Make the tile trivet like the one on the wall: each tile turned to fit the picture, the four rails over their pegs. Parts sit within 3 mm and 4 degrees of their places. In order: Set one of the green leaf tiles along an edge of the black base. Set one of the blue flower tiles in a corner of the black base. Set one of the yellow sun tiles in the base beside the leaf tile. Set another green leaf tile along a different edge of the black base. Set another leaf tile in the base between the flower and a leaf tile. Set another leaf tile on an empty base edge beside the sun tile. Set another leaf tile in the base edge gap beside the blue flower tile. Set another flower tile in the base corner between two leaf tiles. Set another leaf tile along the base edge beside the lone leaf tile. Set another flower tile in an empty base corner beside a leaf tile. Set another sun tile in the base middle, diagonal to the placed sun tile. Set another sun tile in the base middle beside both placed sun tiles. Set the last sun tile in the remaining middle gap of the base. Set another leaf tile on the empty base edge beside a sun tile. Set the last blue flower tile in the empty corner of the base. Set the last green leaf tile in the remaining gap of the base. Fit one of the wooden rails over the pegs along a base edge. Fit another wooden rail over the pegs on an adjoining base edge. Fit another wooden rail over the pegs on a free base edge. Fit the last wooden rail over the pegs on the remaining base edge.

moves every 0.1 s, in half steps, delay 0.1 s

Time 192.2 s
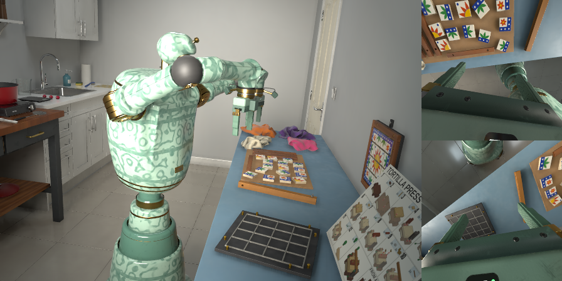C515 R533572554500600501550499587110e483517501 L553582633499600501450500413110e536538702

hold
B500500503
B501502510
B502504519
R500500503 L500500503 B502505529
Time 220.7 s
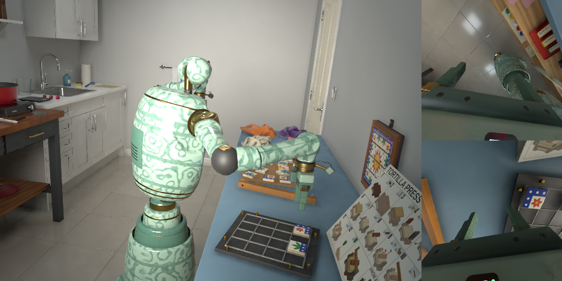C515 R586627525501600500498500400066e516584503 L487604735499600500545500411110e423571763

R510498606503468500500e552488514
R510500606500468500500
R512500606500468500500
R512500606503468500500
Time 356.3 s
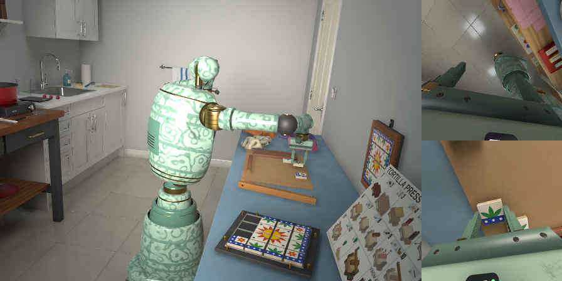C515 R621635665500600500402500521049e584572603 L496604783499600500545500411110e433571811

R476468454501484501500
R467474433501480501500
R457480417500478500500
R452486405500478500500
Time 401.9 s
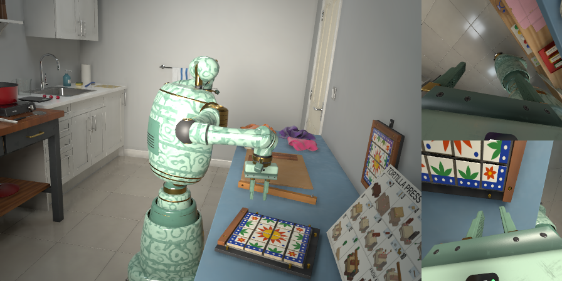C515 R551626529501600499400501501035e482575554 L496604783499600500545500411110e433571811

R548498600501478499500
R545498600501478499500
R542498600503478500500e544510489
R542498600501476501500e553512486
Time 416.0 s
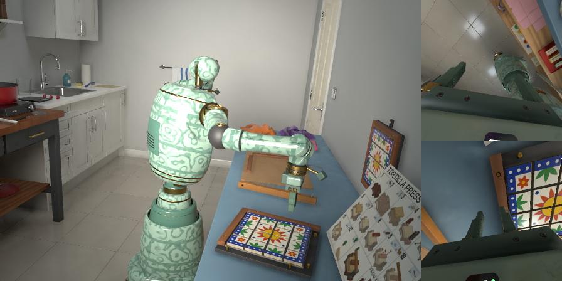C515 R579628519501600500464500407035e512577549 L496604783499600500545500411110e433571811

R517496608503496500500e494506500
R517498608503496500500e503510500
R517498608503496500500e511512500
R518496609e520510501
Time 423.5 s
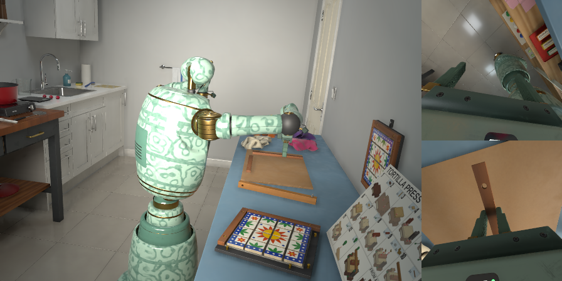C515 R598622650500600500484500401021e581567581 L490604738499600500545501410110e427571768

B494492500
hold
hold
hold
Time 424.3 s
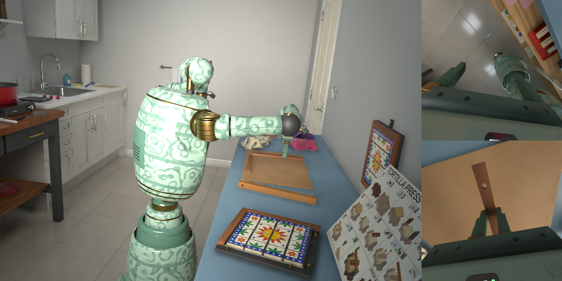C515 R597622647500600500484500401021e580567576 L489604735499600500544500410110e426571762

R492498471500502500500
R486498450500504500500
R481500430500504500500
R477500412500504500500
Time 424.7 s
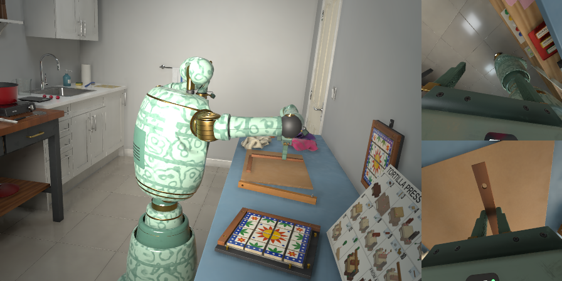C515 R595622636500600500482500402021e579567565 L489604735499600500544500410110e426571762

R475500400499504501500
R473500393499504501500
R473500393499504501500
R473498396499504501500
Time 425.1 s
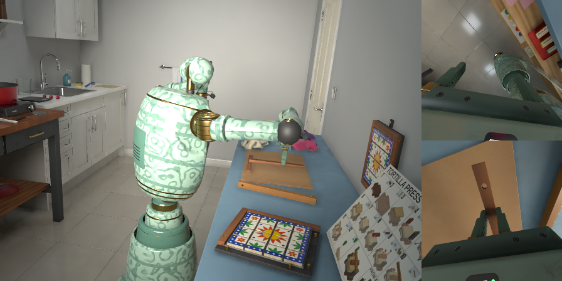C515 R589623614501600500479501402021e572569543 L489604735499600500544500410110e426571762

R472498394499506501500
R472500394
R473500393500504500500
R473500393500504500500
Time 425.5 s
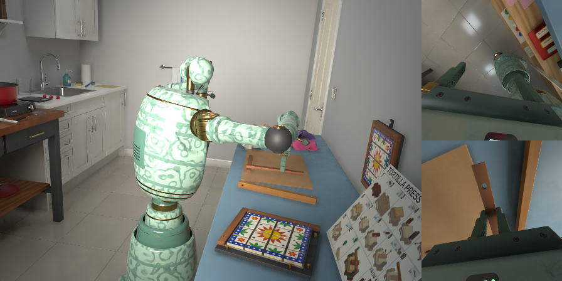C515 R585623594501600501476501403021e561570528 L489604735499600500544500410110e426571762

R472500394499504501500
R473500396499506501500
R473498396
R475498395499504501500
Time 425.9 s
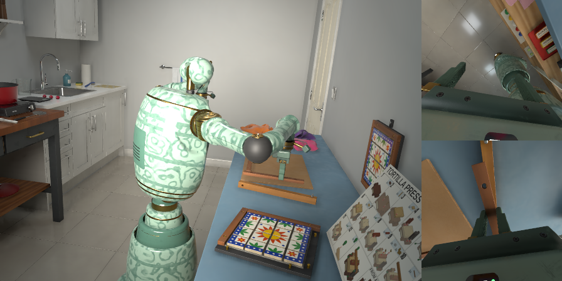C515 R578623568501600501473501404021e536577508 L489604735499600500544500410110e426571762

R473500393499504501500e402524463
R475500392497504500500e402524472
R475500392497506500500
R473500393499506501500
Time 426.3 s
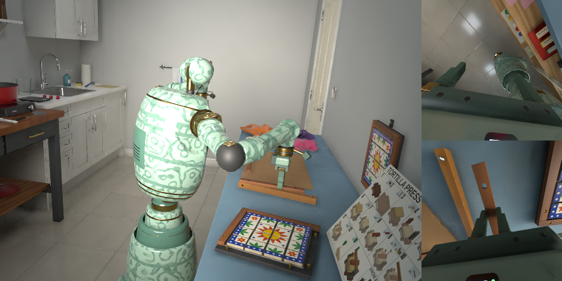C515 R573623545501600501469501405021e515581502 L489604735499600500544500410110e426571762

R473500393499504501500
R473500393500504500500e426498498
R473498393500504500500e432498501
R473500393499504501500e445492503
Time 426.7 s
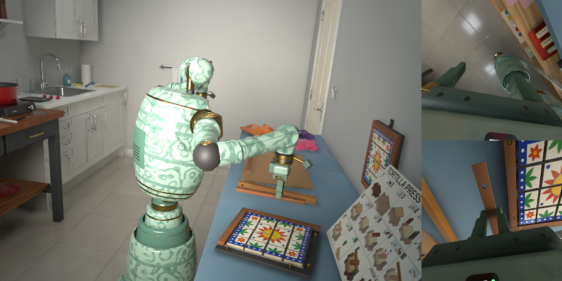C515 R568623525501600502466502406021e501581501 L489604735499600500544500410110e426571762

R475500392497504500500e452488504
R476498393497504500500e457486504
R473498393499504501500e473486503
R473500390500504500500
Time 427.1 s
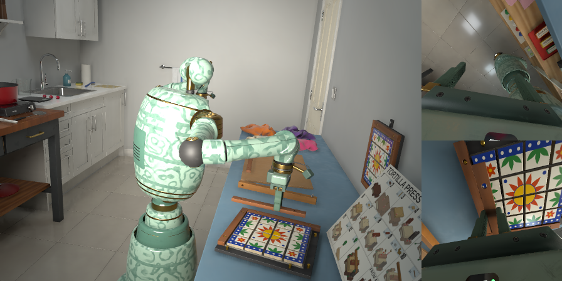C515 R563623502501600501464501407021e491579502 L489604735499600500544500410110e426571762

R475502392
R472504392
R473508396e503494500
R476512405e510500499
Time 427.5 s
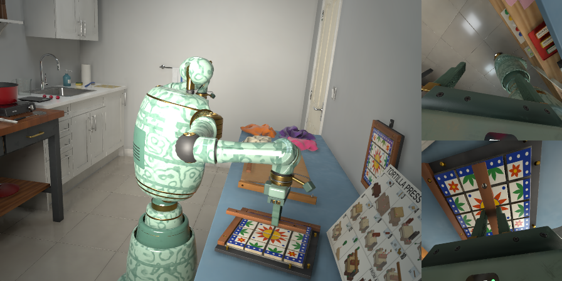C515 R556624476501600502462502407021e488575502 L489604735499600500544500410110e426571762

R481512416e519500496
R485512434
R487512449
R491508464
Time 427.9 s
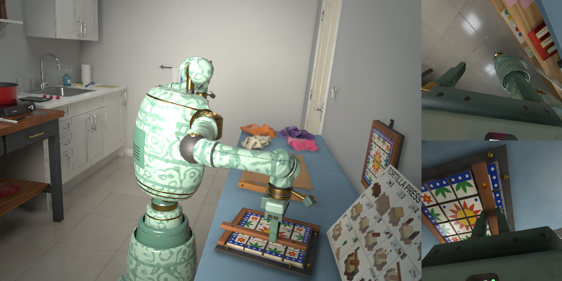C515 R553627461501600501462502407021e492575501 L489604735499600500544500410110e426571762

R496506479
hold
hold
hold
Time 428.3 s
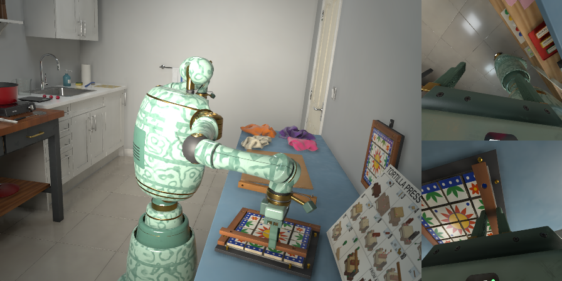C515 R552628458501600501462501407021e493575501 L489604735499600500544500410110e426571762

R499498499
hold
hold
hold
R489512480
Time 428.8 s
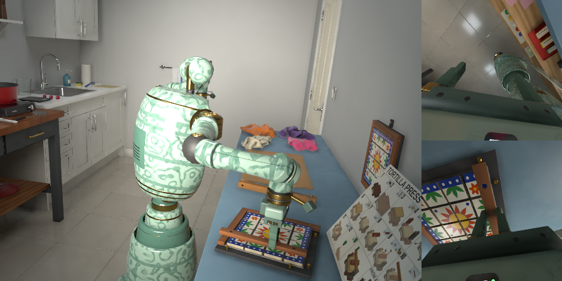C515 R552628458501600501462501407021e493575501 L489604735499600500544500410110e426571762

R480524461
R485528470
R496524490
R500516500
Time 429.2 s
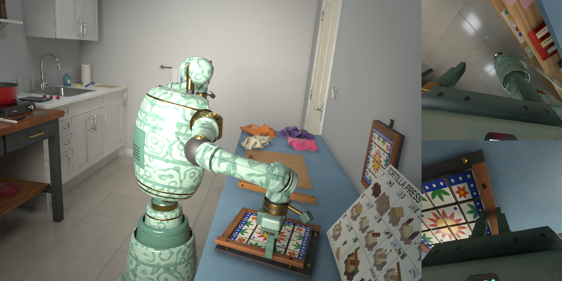C515 R550633453501600501462502407021e495577501 L489604735499600500544500410110e426571762

R499510501
hold
hold
hold
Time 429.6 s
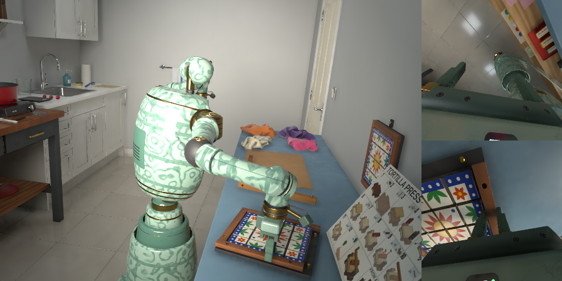C515 R550635453501600501462501407021e495578501 L489604735499600500544500410110e426571762

R500498500500500500510
R500498500500500500509
hold
hold
R499500499
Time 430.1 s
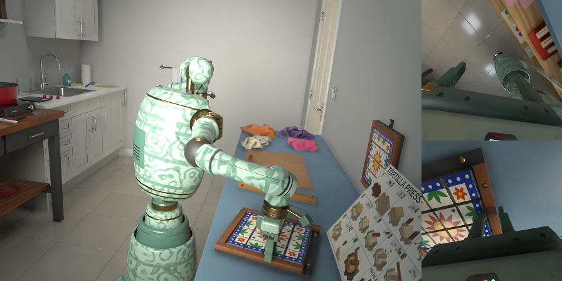C515 R550635453501600501462501407030e495578501 L489604735499600500544500410110e426571762

hold
R500500500
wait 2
R500492503
R501484504
